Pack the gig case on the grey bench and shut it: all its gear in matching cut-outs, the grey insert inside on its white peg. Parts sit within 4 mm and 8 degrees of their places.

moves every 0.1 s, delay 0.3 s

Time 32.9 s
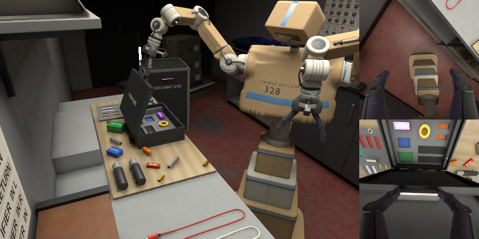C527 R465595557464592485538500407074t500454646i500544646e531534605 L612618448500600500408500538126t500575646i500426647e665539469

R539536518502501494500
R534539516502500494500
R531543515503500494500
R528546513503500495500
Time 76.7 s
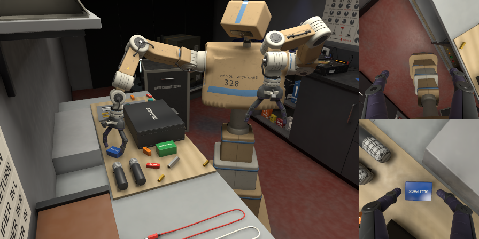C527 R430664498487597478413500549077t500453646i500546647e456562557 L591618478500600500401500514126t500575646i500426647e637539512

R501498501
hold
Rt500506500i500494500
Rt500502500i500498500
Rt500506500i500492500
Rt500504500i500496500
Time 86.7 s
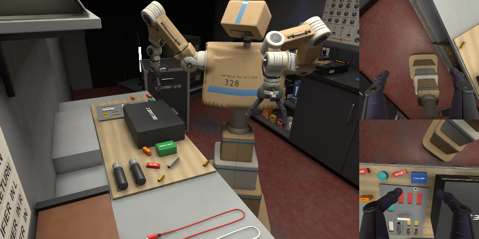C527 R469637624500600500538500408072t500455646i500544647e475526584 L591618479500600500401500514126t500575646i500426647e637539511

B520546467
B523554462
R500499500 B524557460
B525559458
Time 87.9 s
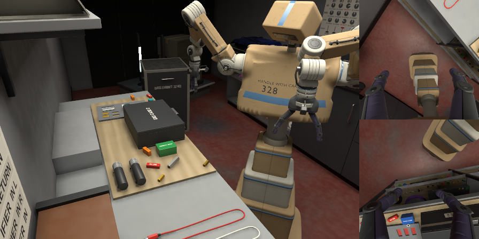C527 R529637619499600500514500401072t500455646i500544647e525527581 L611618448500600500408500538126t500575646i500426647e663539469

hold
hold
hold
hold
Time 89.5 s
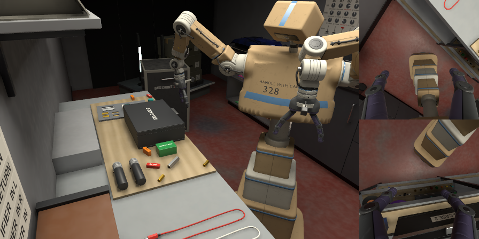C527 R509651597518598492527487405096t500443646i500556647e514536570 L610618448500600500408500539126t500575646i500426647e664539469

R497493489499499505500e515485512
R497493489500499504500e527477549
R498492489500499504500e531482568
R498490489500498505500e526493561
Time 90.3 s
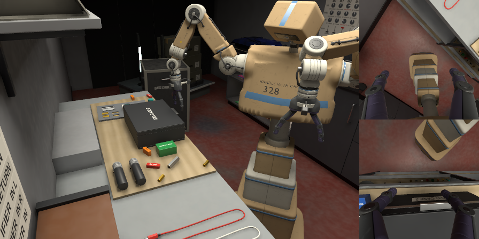C527 R502646583507599493535491407096t500443646i500556647e529527592 L611617448500600500408500539126t500575646i500426647e663539469

R498485482500499514500e509507520
R500492491500500508500e501505508
R500496496e498505505
R500498498500500501500e498505504
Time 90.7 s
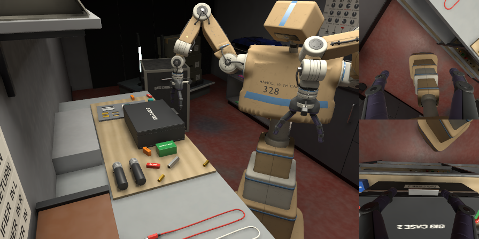C527 R500640573489599493538498408096t500443646i500556647e536530606 L611618448500600500408500539126t500575646i500426647e663539469

Re498503502
hold
hold
R502499501
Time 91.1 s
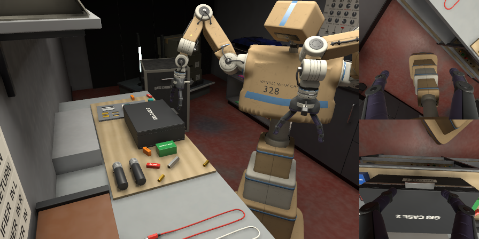C527 R499639572484598493538500408096t500443646i500556647e536532608 L611618448500600500408500539126t500575646i500426647e663539469

hold
hold
R502499500
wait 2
R502498501
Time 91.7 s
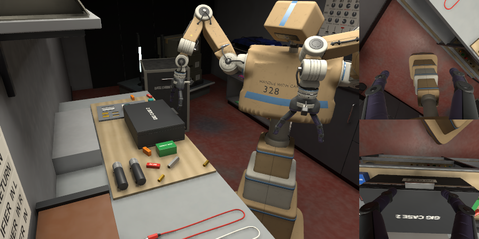C527 R499639571484598493538500408096t500443646i500556647e536532608 L611618448500600500408500539126t500575646i500426647e663539469

hold
R501500501
R500506500e491509504
R498512499e484517507
R498516499e481519506
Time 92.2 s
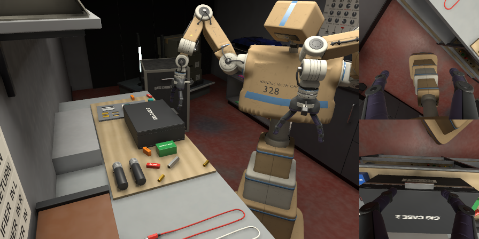C527 R499639571484598493538500408096t500443646i500556647e536532608 L611618448500600500408500539126t500575646i500426647e663539469

R500517500e483515501
R501513500e487510499
R502506500e493505499
R502501500e496502499
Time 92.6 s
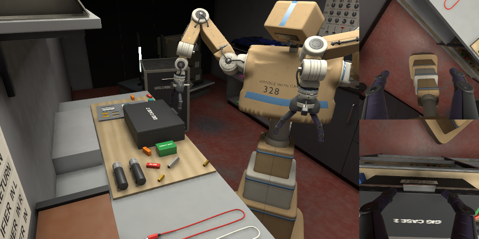C527 R498645571484599493538500408096t500443646i500556647e530539611 L611618448500600500408500539126t500575646i500426647e663539469

hold
hold
R501499501
Rt500508500i500494500
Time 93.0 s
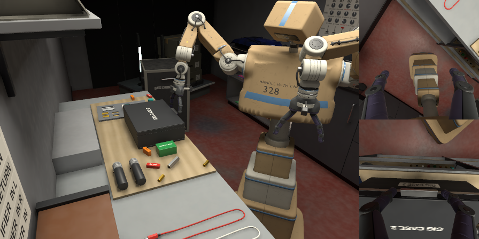C527 R498648571484598493538500408096t500443646i500556647e528540610 L611618448500600500408500539126t500575646i500426647e664539469

Rt500514500i500488500
Ri500488500
Rt500507500i500490500
Rt500493500i500499500
Rt500500501i500489500
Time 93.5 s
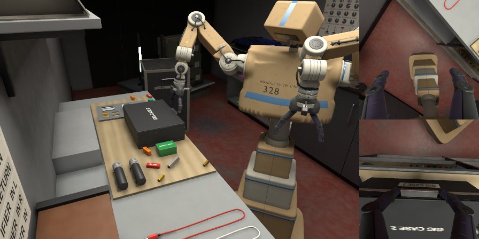C527 R498648571484598494538500408077t500454646i500547647e528540610 L611618448500600500408500539126t500575646i500426647e663539469

Rt500509500i500479498
Rt500516499i500471496
hold
Rt500518498i500469494
R501497501
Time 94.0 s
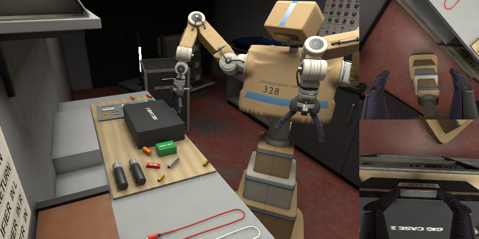C527 R498648571484598493538500408074t500453647i500544647e528540610 L611618448500600500408500539126t500575646i500426647e663539469

R500489501499500501500
R499478501499500502500e514495507
R496463499499500503500e521497515
R493453498499500504500e521502519
R487448496498500505500e516506518
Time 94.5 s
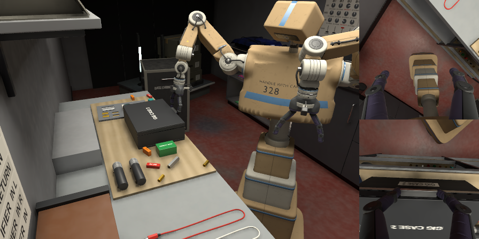C527 R498645571483598492538500408074t500454646i500544647e531539612 L610618448500600500408500539126t500575646i500426647e663539469

R483447494498500505500e506509513
R478448492498501505500e495510505
R474450490498501504500e489504496
R470453489498500504500
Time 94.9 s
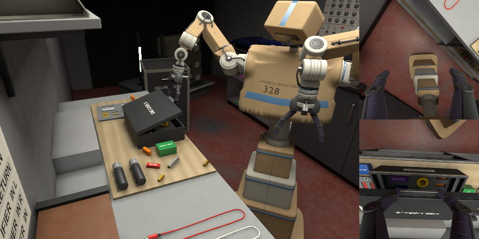C527 R494628569478597491539500408074t500454646i500544647e538539618 L611618448500600500408500539126t500575646i500426647e663539469

R468457487498500505500
R464460486498500506500
R461464485498500506500
R458468483498501506500
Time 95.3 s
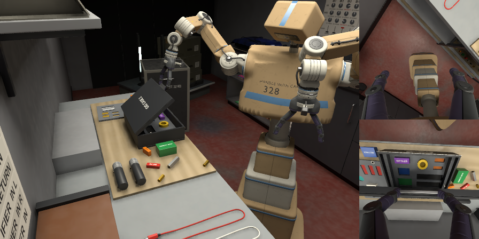C527 R481606563472595488538499408074t500454646i500544647e535538615 L611618448500600500408500539126t500575646i500426647e663539469

R456473483498501506500
R454478482498500506500
R452482481498500506500
R452487481498500506500
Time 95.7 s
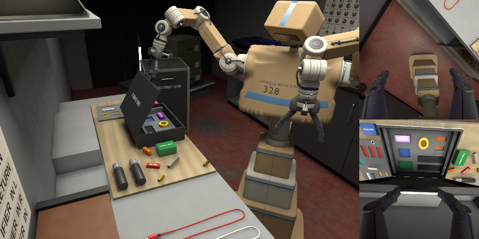C527 R466595557467593486538499408074t500454646i500544647e531534606 L611618448500600500408500539126t500575646i500426647e663539469

R451492480498500506500
R452497481498500506500
R455501482498500506500
R464503486498500505500
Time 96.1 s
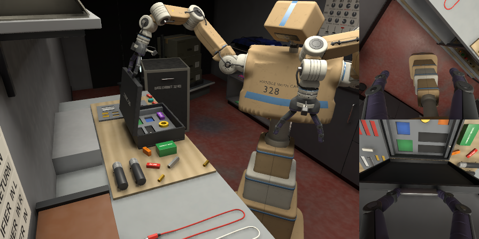C527 R443589548461590483538500408074t500454646i500544647e521532586 L611618448500600500408500539126t500575646i500426647e664539469

R474503490498501504500
R483502494
R489501497499500503500
R495500499
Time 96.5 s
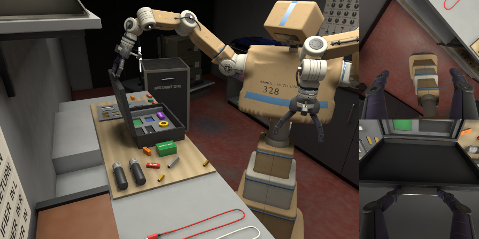C527 R427590541456588481538499408074t500454646i500544647e513537572 L610618448500600500408500539126t500575646i500426647e664539469

R498499500
L502499501
hold
hold
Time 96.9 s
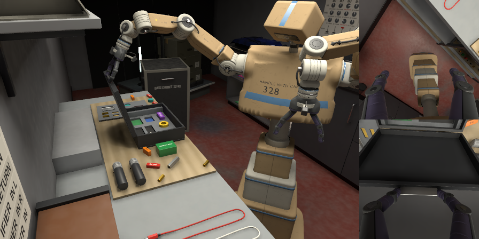C527 R423591540454587481538500408074t500454646i500544647e511540570 L611618448500600500408500539126t500575646i500426647e664539469

Rt500513499i500477497
Rt500504500i500492500
Rt500499500i500501500
R503496502t500497500i500503500
R503489501t500495500i500504500
R504483501t500491500i500508500
R507482501501498500500t500494500i500508500
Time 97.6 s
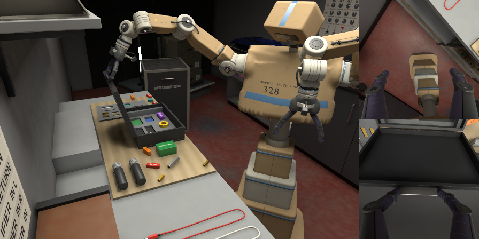C527 R422591540454587481538500408077t500453646i500547647e511540570 L611618448500600500408500539126t500575646i500426647e664539469

R513487502503494499500t500497500i500505500
R524499504507488497500i500501500
R534511505510482496500
R541521505512476494500
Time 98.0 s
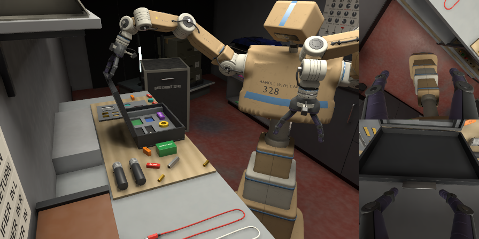C527 R424586540454587481540501408093t500445646i500554647e513537568 L611618448500600500408500539126t500575646i500426647e664539468

R545528503513472492500
R545532502513471491500
R546534501513471491500
R546535501512471492500e500501506
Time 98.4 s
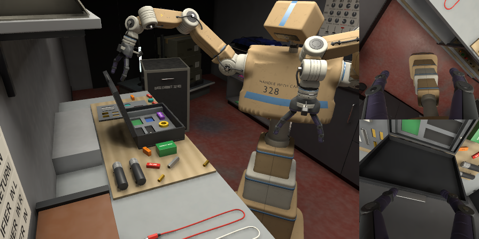C527 R438592542465592482565510424092t500445646i500555647e518533576 L611618448500600500408500539126t500575646i500426647e664539469

R547535500511470492500e495506508
R546535501510470491500e494507505
R544535501509470492500
R541532500508473493500
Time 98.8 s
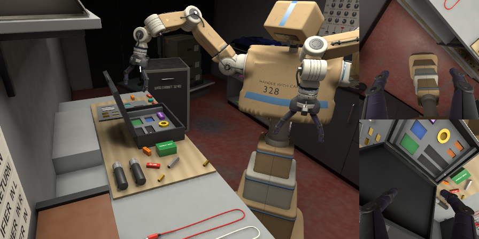C527 R457607542482598489591512460092t500445646i500555647e519532581 L611618448500600500408500539126t500575646i500426647e664539469

R535526500506478494500
R525516501504485495500
R516510501502490497500
R508504501501495498500
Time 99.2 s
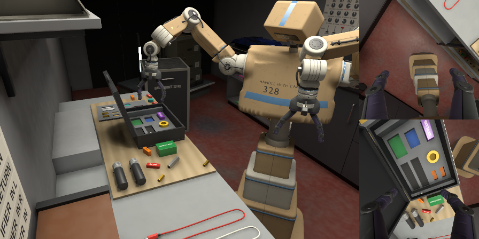C527 R472620542494600496600505497092t500445646i500555647e518533582 L611618448500600500408500539126t500575646i500426647e664539469

R504501501
R503499500
hold
hold
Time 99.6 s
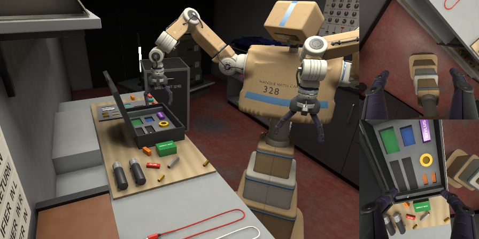C527 R479626542500600500599501513092t500445646i500555647e517534581 L611618448500600500408500539126t500575646i500426647e664539469

hold
B502500501
B507500505
B515500511
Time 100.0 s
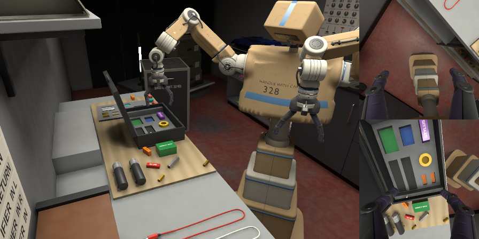C527 R480626542500600500599500513092t500445646i500555647e517534581 L611618448500600500408500539126t500575646i500426647e664539469

B522500517
B529500522
B535501526
B541501530
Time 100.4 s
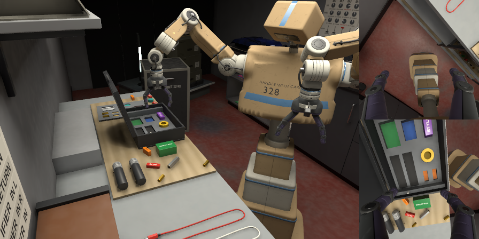C527 R478626532500600500599500516092t500445646i500555647e514534572 L612618442500600500407500536126t500575646i500426647e663539464

B544501532
B545501533
B544501533
B543500532
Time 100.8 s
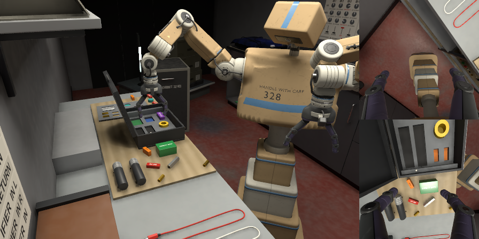C527 R474626508500600500597500523092t500445646i500555647e508534554 L614618428500600500404500529126t500575646i500426647e664539455

B540500530
B536501527
B530501522
B524500517
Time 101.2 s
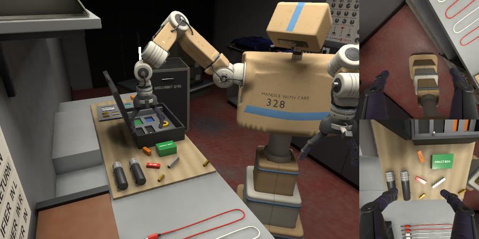C527 R472626472500600500594500533092t500445646i500555647e501534518 L619618407500600500402500519126t500575646i500426647e667539438

B516500512
hold
hold
hold
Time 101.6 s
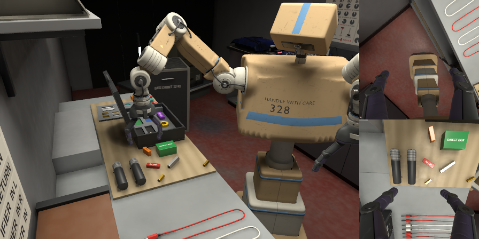C527 R473626454500600500593500538092t500445646i500555647e499534502 L623618397500600500401500514126t500575646i500426647e670539430

hold
hold
hold
hold
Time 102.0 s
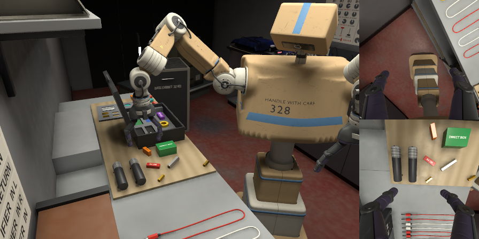C527 R473626454500600500592500538092t500445646i500555647e499534501 L623617397500600500401500514126t500575646i500426647e669539430

R501498502
hold
hold
hold
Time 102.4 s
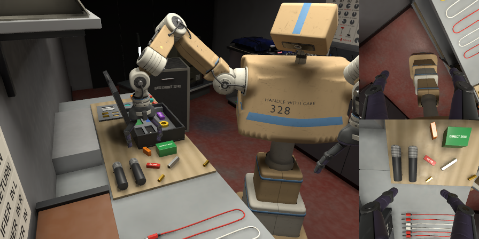C527 R473626453500600500592500538092t500445646i500555647e499534501 L623618397500600500401500514126t500575646i500426647e669539430

R497506504501500498500t500510500i500491500
R493514507502500496500t500512500i500489500
R486526511503500493500i500489500
R481536515504500491500t500506500i500489500
R480539515504500490500i500488500
